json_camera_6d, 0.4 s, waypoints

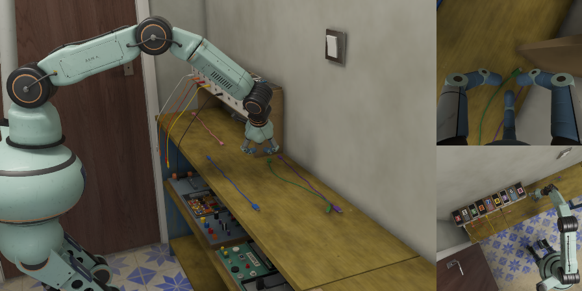R 140 11 1657, 9 59 80, 89 -42 21, 26, tips 0 -21 133, 18 11 132, -18 11 132. Base. Camera 1460, -5 -93 -37
{"arm": {"position": [0.140, 0.011, 1.657], "rotation": [-0.455, -0.691, 0.562, 0.886, -0.415, 0.207], "gripper": 0.026, "thumb": [0.000, -0.021, 0.133], "index": [0.018, 0.011, 0.132], "middle": [-0.018, 0.011, 0.132]}, "base": [0.000, 0.000, 0.000]}

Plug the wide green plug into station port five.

{"arm": {"position": [0.178, 0.020, 1.677], "rotation": [-0.455, -0.690, 0.563, 0.885, -0.421, 0.198], "gripper": 0.026, "thumb": [0.000, -0.021, 0.133], "index": [0.018, 0.011, 0.133], "middle": [-0.018, 0.011, 0.133]}, "base": [0.000, 0.000, 0.000]}
